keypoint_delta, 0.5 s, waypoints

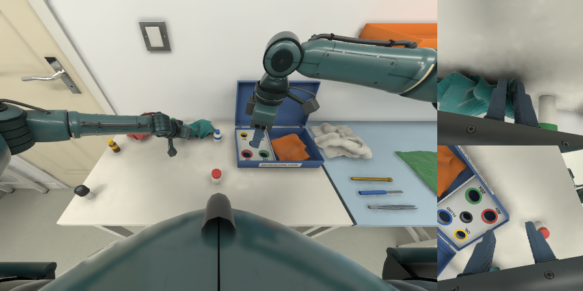R 111 297 299, -2 100 -1, -35 -1 -94, 44. L -153 468 484, 15 79 60, -97 1 22, 12. Base. Head 0 48. Camera 489, 0 74 67, 100 0 0

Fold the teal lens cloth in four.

R500500500500500500500500500 L500500500511500497489500502 B500500500 E499500
